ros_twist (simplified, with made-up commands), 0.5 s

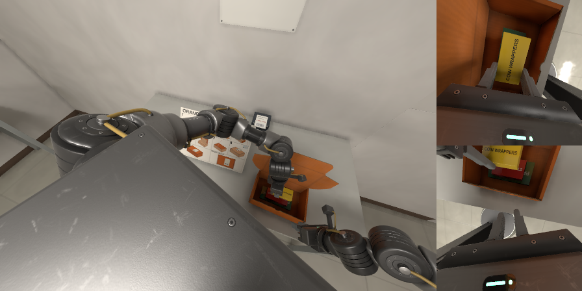R 356 -146 962, 17 34 -92, 69 -71 -13, 21. L 454 -24 913, 9 -28 -96, -95 -31 0, 49. Base. Head 42 56. Camera 103 47 1613, 41 37 -83, 67 -74 0

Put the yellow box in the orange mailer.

right_twist: {linear: {x: 0.000, y: 0.000, z: 0.000}, angular: {x: 0.00, y: 0.00, z: 0.00}}
right_gripper: {position: 0.021}
left_twist: {linear: {x: -0.011, y: 0.035, z: -0.063}, angular: {x: 0.00, y: 0.00, z: 0.00}}
left_gripper: {position: 0.045}
cmd_vel: {linear: {x: 0.000, y: 0.000}, angular: {z: 0.000}}
head: {pan: 0.00, tilt: 0.00}
